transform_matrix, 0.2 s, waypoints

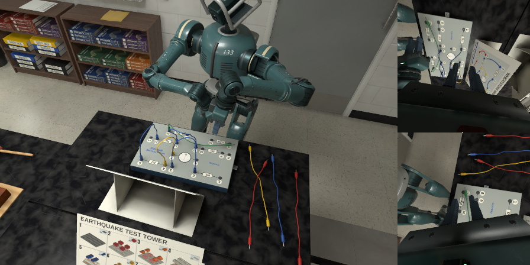R 321 170 1018, -36 40 -84, 74 67 0, 26. L 500 248 1174, 5 -14 -99, 96 26 1, 26. Base. Camera 1106 581 1883, -56 -38 -73, -58 81 2
right matrix: -0.567 0.740 -0.363 0.321 0.622 0.673 0.401 0.170 0.541 0.001 -0.841 1.018; gripper: 0.026
left matrix: -0.259 0.965 0.046 0.500 0.954 0.263 -0.143 0.248 -0.150 0.007 -0.989 1.174; gripper: 0.026
base: 0.000 0.000 0.000

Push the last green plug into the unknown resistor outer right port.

right matrix: -0.579 0.728 -0.368 0.317 0.607 0.686 0.401 0.175 0.544 0.009 -0.839 0.952
left matrix: -0.258 0.965 0.046 0.500 0.955 0.262 -0.143 0.247 -0.150 0.007 -0.989 1.174
